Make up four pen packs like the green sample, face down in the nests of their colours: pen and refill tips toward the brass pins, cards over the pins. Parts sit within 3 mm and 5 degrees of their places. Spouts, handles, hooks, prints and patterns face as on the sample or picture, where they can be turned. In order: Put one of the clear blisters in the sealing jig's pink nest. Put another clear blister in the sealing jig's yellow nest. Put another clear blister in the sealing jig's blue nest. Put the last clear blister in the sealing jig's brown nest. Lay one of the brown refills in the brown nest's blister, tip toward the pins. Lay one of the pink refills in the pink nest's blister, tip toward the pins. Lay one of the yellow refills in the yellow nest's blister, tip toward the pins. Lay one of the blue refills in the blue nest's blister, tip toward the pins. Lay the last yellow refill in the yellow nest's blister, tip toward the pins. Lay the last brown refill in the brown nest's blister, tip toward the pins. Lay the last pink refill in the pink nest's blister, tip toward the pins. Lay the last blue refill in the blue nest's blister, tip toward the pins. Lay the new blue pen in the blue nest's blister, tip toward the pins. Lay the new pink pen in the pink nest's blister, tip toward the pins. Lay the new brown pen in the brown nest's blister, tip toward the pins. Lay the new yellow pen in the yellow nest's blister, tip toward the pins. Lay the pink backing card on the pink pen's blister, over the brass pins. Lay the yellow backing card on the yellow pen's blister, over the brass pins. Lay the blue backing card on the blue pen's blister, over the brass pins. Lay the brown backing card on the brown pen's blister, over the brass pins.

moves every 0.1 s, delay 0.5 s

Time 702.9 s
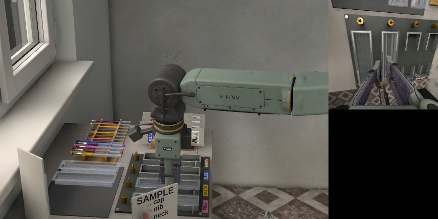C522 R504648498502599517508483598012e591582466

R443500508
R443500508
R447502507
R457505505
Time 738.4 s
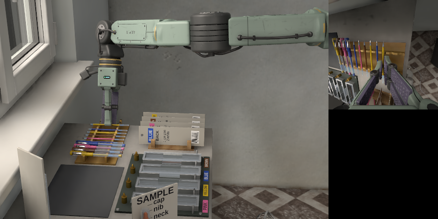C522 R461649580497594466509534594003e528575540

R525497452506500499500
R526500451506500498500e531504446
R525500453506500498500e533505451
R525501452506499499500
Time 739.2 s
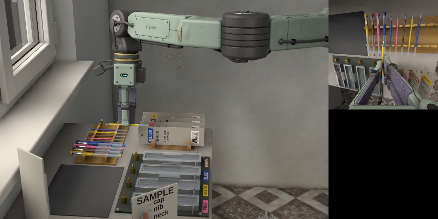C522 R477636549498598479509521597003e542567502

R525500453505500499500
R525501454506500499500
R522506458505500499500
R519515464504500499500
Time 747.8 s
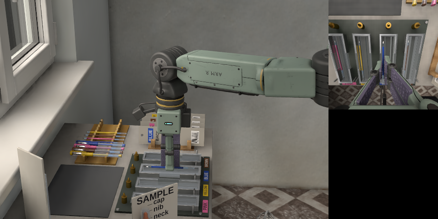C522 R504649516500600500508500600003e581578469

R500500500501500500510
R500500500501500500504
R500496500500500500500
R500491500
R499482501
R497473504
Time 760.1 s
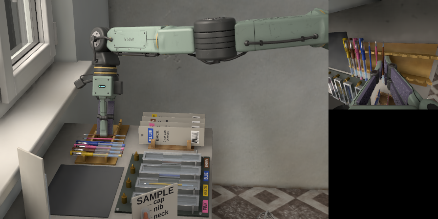C522 R460650566497594466509534594003e530577530

R543493475509500498500e530500445
R545499474510500498500e535507445
R546500473510500498500
R546500473510499498500
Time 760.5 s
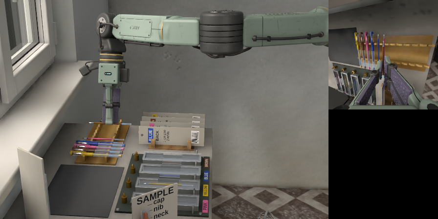C522 R466639562497595470508530595003e532571522

R546503473510499498500
R541508477509500498500
R534516481507500498500
R523522487505500499500
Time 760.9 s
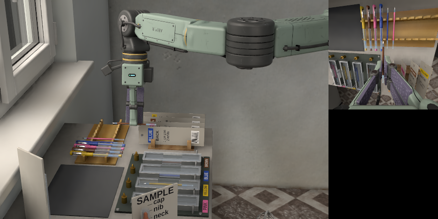C522 R483636552498599483509517598003e544570499

R513526492503500499500
R505523497
R501517500
R500510500
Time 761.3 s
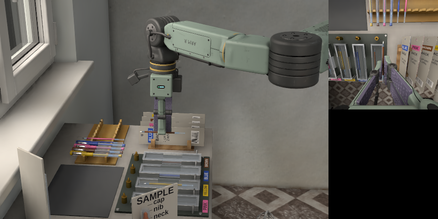C522 R501638541499600496509504600003e562573480

hold
hold
R500500500
hold
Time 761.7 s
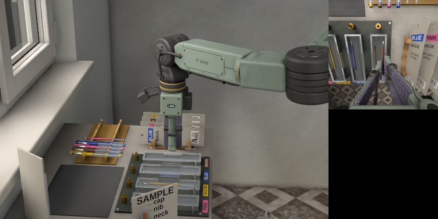C522 R506648539500600500509500600003e570579475

hold
R500500500500500500510
R500500500500500500504
R500496500
R500490500
R498481501
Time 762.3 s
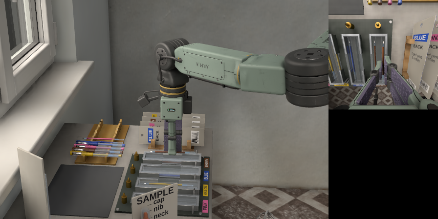C522 R506649538500600500509500600003e570580475

R495472503499500500500e494489503
R485472508497500500500
R472482515494500500500
R460491521491500501500
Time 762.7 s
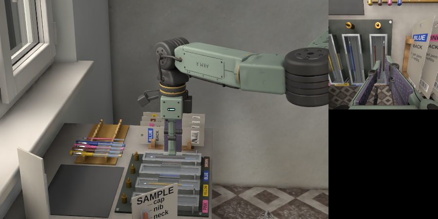C522 R506648538500600500509500600010e570580475

R454497524489500501500
R452499525489500501500
R451501526489500501500
R450504527489500502500
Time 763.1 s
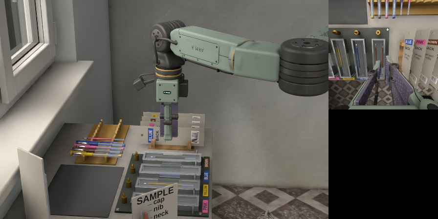C522 R502638541500600497509503600010e567575477

R452509526489500502500
R458515522491501502500
R465520517493501502500
R476521509496500502500
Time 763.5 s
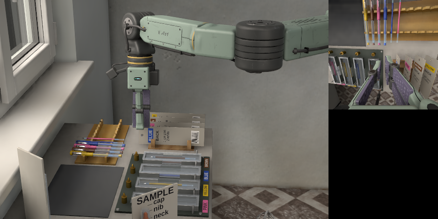C522 R483637551500598482509518598010e548570494

R488517502498500502500
R495512499
hold
R500502499500500500500
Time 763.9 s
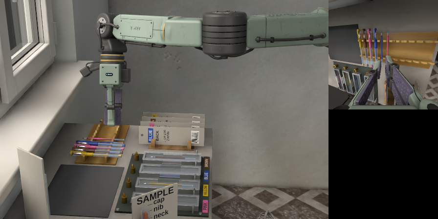C522 R464641561498595469509531595010e533570519

hold
hold
hold
hold
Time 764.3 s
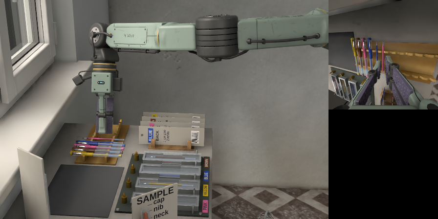C522 R459647563497594466508534594010e530574527

hold
R499504499
R499507498
R500509497
R500508497
R500505498
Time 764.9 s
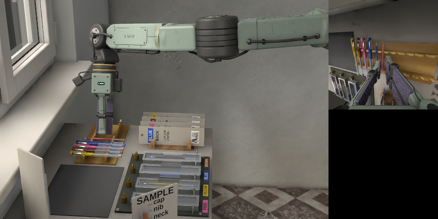C522 R459647562497594466508534594010e530575527

hold
hold
R500500500500500500490
hold
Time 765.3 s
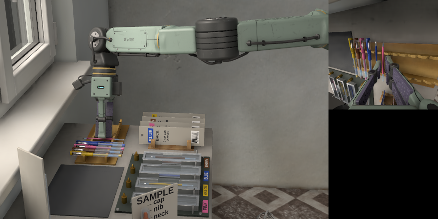C522 R459650562497594466508534594010e530576527

hold
hold
hold
hold
hold
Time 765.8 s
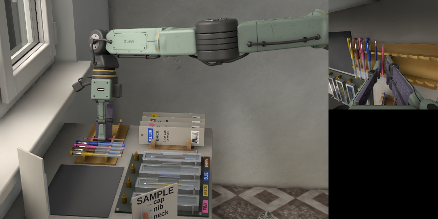C522 R459651561497594466508534594009e531576527

hold
R500496500
R501490500
R504482495501500500500
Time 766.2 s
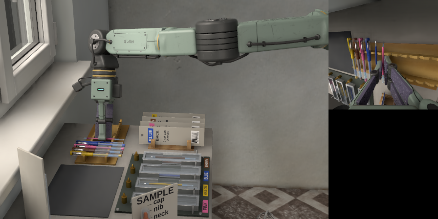C522 R459651561497594466508534594003e531576527

R509475486502500500500
R515471474504500500500
R521473464505500499500e522487452
R526481457506500499500e527494447
